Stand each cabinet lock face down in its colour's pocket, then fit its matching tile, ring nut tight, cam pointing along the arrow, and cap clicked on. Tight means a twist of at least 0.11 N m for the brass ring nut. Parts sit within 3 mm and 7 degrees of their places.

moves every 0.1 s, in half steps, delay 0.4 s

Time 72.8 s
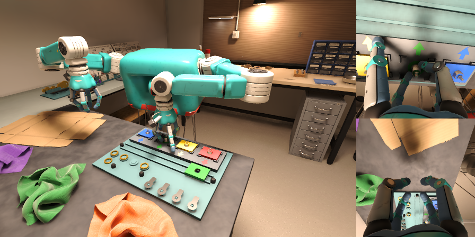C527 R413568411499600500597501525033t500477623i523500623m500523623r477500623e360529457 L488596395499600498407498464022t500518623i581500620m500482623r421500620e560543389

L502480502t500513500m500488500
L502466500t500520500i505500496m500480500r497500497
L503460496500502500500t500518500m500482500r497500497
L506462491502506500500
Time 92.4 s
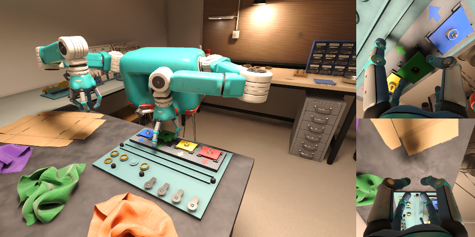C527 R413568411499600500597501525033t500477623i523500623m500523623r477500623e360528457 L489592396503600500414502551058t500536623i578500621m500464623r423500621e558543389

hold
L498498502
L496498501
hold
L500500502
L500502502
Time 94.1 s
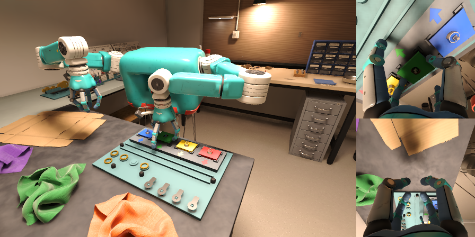C527 R413568411499600500597501525033t500477623i523500623m500523623r477500623e360528457 L488593396503600500414502551058t500536623i576500621m500464623r425500622e557544388

L500502502
L500500500500500500500
Lt500490497m500515496
L500498502t500496499m500505499
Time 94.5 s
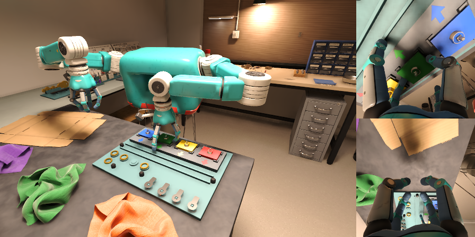C527 R413568411499600500597501525033t500477623i523500623m500523623r477500623e360528457 L488596396503600500414502551058t500536623i576500621m500464623r425500622e558545389

Lt500501500m500499500
Lt500502500m500498500
Lt500503500m500497500
L502496500t500503500m500496500
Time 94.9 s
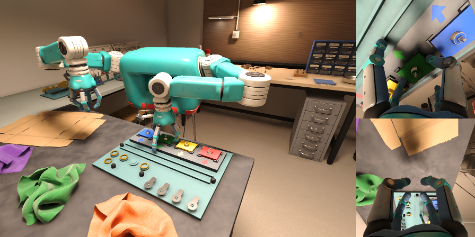C527 R413568411499600500597501525033t500477623i523500623m500523623r477500623e360528457 L488596396503600501414502551058t500536623i576500621m500464623r425500622e558545389

Li501500499r499500499
Li505500498r495500498
L500498502t500501500i513500493r488500494
Lr486500492
Li511500493
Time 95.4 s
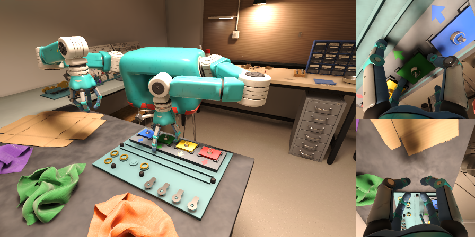C527 R413568411499600500597501525033t500477623i523500623m500523623r477500623e360528457 L488596396502600501414502551065t500540623i576500621m500461623r425500622e558545389

L502494502i509500494r495500496
L502482502i507500495m500499501r497500497
L502468500i505500496r496500497
L502456498500494500500
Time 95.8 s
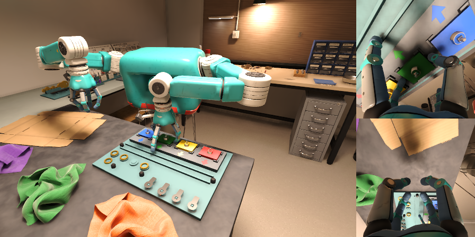C527 R413568411499600500597501525033t500477623i523500623m500523623r477500623e360528457 L488596396502600501414501551069t500541623i585500617m500459623r414500617e558545389

R502498500 L503454493500484500500i501500499r495500496
R507502493500498500500 L509470477498464502500i503500497
R515506485500494500500 L516488462498442502500r497500497
R530512471500490500500 L523496443498418500500r497500497
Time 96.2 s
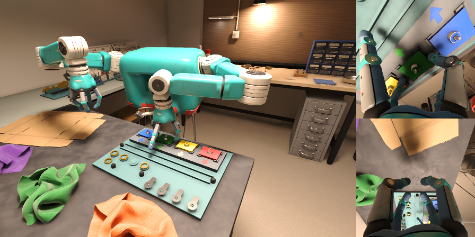C527 R413568411499600500597501525033t500477623i523500623m500523623r477500623e360528457 L488593396502600501414501551070t500541623i594500610m500458623r412500616e558544389

R543520457500486500500 L526496432498400500500i502500498
R554528443500480500500 L528496428498394502500r497500497
R562532435500478500500 L528496428498394500500
R564534431500478500500 L524496438498404500500
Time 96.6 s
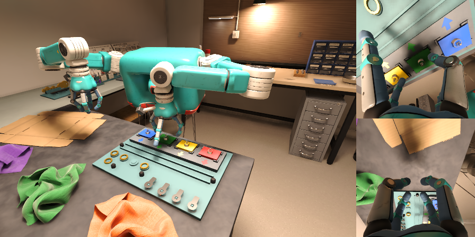C527 R415569409499600500596501527033t500477623i523500623m500523623r477500623e362529456 L490587391501600500403501526070t500541623i594500611m500458624r409500613e561540389

R562534433498478500500 L520496449498420500500i502500498
R556536442498480500500 L516498462498442498500
R548540450498482500500 L509498475498462498500
R534544464498488500500 L505496487498478500500i502500498
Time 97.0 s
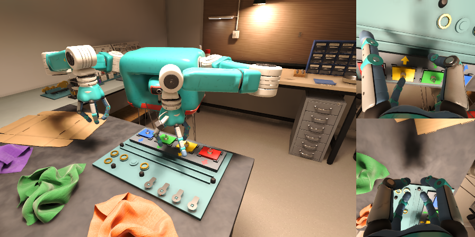C527 R426575397499600500592501540033t500477623i523500623m500523623r477500623e375533446 L496586375500600499413499451070t500541623i593500611m500458624r410500614e566539391

R523544476500492502500 L503496494500490500500
R512534488 L500496500500496500500i502500498
R507520495498498500500 Li502500498
Li502500498
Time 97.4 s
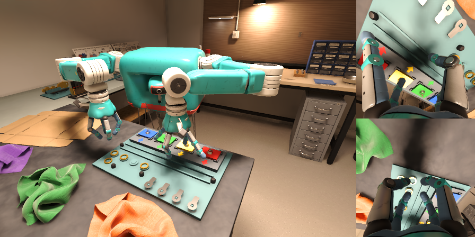C527 R438584383499600500584501553033t500477623i523500623m500523623r477500623e392537439 L500586366501600497445498417070t500541623i592500612m500458624r410500614e567539391

hold
hold
Li504500497
hold
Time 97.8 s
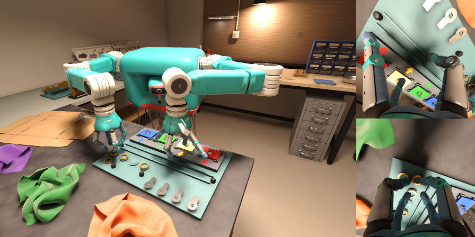C527 R442592380499600500582501557033t500477623i523500623m500523623r477500623e398541437 L500586365501600497449498414070t500541623i591500613m500458624r410500614e567539391

hold
Lt500502501i501500499m500499500r497500498
Lt500510502i495500503m500491501r502500501
Lt500519503i487500509m500480502r510500506
Lt500524500i483500510m500476500r516500509
